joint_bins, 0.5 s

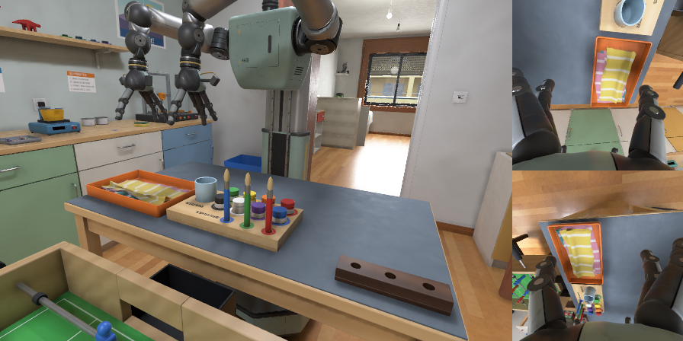R joints 111 43 -114 113 -72 5 -30, 516 -210 222, 11 3 -99, -98 -16 -12, 126, tips 0 -75 145, 23 102 129, 0 74 147, -23 103 129. L joints 112 10 -111 106 -70 10 14, 484 9 225, 11 2 -99, 98 17 11, 126, tips 0 76 145, 23 -103 129, 0 -74 147, -23 -102 130. Torso joints 791. Base. Camera 1026 658 318, -77 -56 -29, -59 80 2

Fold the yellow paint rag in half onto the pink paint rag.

done
